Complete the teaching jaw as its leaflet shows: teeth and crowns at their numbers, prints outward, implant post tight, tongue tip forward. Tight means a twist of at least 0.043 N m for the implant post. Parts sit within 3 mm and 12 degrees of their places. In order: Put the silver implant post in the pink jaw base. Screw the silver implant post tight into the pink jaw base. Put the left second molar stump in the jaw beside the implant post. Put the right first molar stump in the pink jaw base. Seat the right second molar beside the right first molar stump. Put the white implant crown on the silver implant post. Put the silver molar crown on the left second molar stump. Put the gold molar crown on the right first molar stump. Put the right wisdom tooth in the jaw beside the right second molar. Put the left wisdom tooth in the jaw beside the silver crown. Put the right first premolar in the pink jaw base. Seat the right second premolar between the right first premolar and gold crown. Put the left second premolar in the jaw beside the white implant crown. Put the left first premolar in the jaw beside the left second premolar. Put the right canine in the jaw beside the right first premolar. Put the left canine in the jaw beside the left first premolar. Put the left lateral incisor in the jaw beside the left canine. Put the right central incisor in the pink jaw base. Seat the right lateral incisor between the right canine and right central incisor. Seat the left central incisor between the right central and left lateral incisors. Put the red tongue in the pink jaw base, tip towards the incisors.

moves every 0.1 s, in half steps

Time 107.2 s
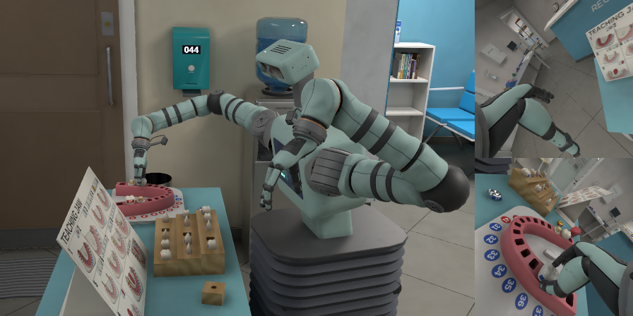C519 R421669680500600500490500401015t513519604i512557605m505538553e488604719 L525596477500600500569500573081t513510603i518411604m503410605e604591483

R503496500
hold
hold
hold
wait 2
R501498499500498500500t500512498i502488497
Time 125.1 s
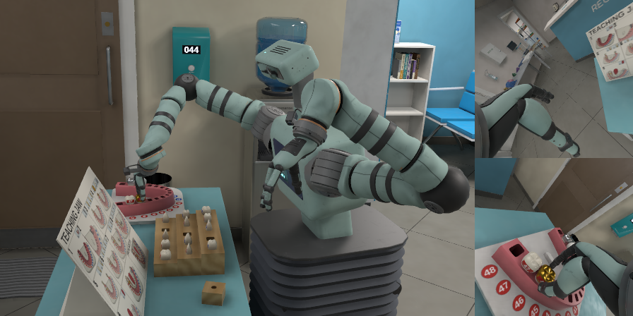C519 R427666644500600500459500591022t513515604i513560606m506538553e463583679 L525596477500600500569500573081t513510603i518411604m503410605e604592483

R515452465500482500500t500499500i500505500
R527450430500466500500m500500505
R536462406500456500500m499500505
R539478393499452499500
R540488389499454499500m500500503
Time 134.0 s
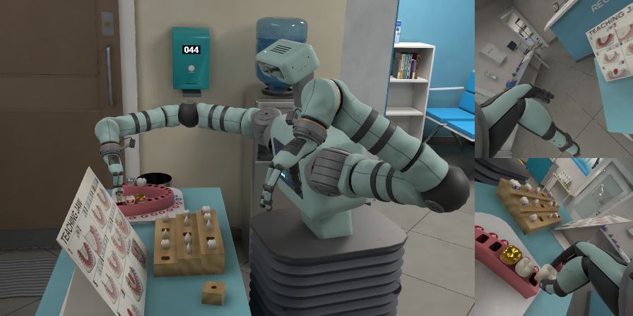C519 R411661637500600500532500405014t513520604i513556605m506538552e464609692 L526596477500600500569500573081t513510603i518411604m503410605e604591483

R503524503
R501530501
R503528500
R503520500
R501510501
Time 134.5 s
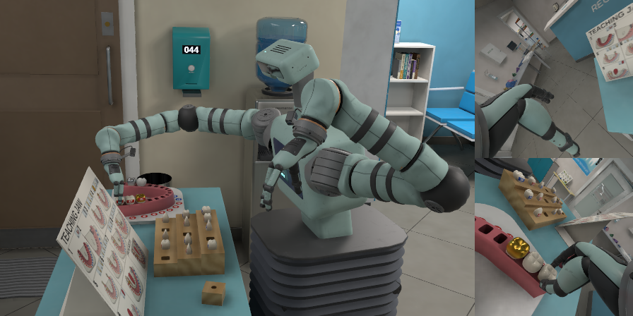C519 R411669637500600500532500405014t513520604i513556605m506538552e464613692 L525596477500600500569500573081t513510603i518411604m503410605e604591483

R501502501
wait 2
Rt501510498i501489497
Rt500504499i500496499
Rt500499500i500501500
Rt500499500
R501498501t500498500i500502500
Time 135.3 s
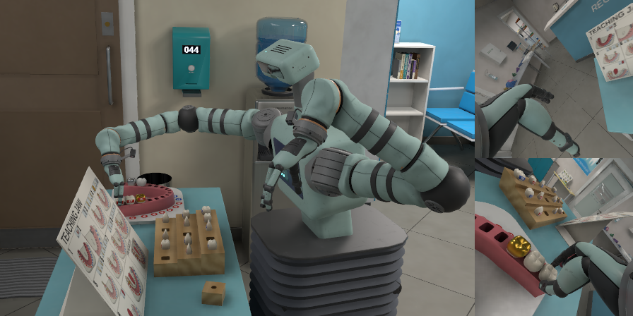C519 R411669637500600500532500405017t513519604i513558605m506538552e463613691 L526596477500600500569500573081t513510603i518411604m503410605e604591483

R501494501t500498500i500502500
R503480500t500494500i500506500m500499502
R508464500500496500500t500495500i500506500m500499505
R536454492500478500500t500497500
R566452483500460500500m500500505
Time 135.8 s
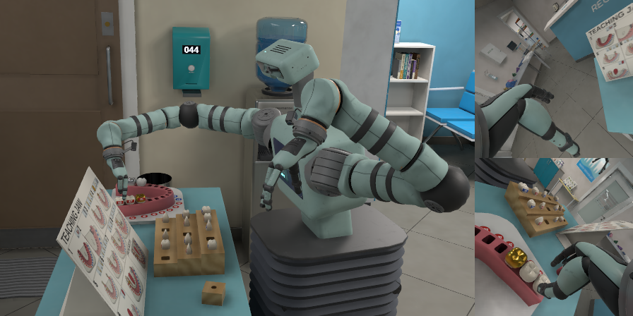C519 R416662636500600500543500410025t513514604i513565605m506537557e464610693 L525596477500600500569500573081t513510603i518411604m503410605e604591483

R588464476499448499500m500500505
R600480471499444499500
R606490471499444499500m500500503
R607492472500446497500
R609494471500446497500
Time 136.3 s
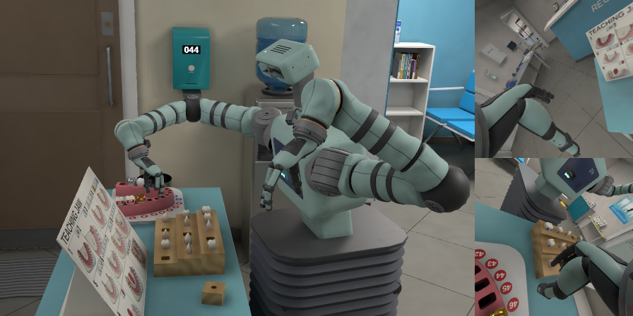C519 R443658628499600500582501442025t513514604i513565605m506537562e466605696 L525596477500600500569500573081t513510603i518411604m503410605e604591483

R609496471500446497500
R607498470500448497500
R606500471500446497500
R600500474500448500500
R591502476500452500500
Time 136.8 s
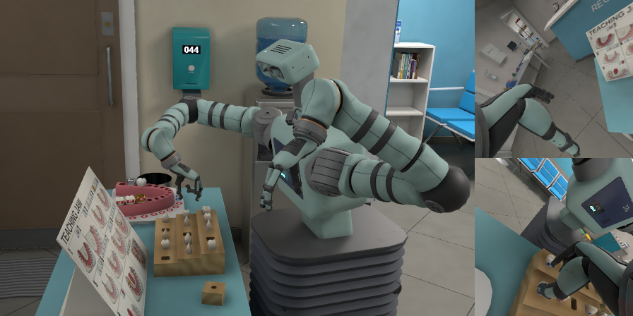C519 R471658620499600500599501488025t513514604i513565605m506537562e463605691 L526596477500600500569500573081t513510603i518411604m503410605e604591483

R574504480500458497500
R556506485500464497500
R536508492499476499500
R520510496499486499500
R508506500
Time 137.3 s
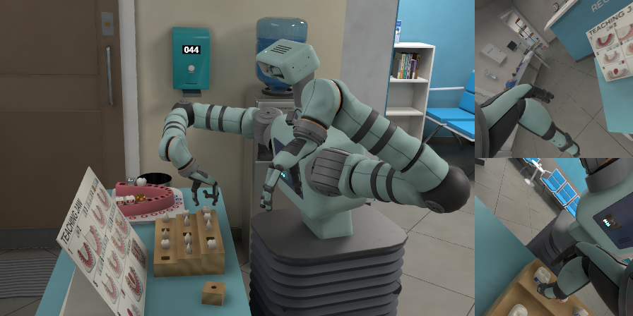C519 R482661617500600500599500513025t513514604i513565605m506537562e460607683 L526596477500600500569500573081t513510603i518411604m503410605e604591483

hold
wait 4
R502498504
hold
hold
hold
